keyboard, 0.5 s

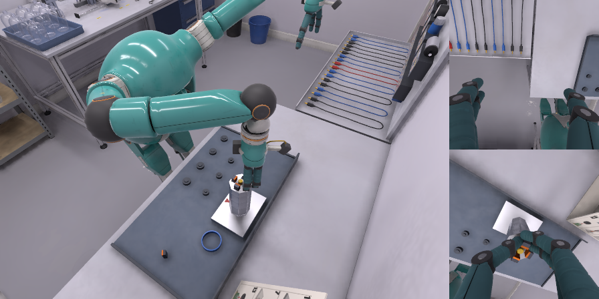R 52 545 365, -2 99 -10, 1 -10 -99, 1, tips 0 -10 145, 12 2 144, -12 14 147. L 287 427 905, 0 100 0, -55 0 -83, 126, tips 0 75 145, 12 -74 147, -12 -74 147. Base. Camera 728, -2 76 65, 100 2 0

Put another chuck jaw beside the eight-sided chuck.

R> f2 x1 thumb 0 -2 1 middle 0 5 2
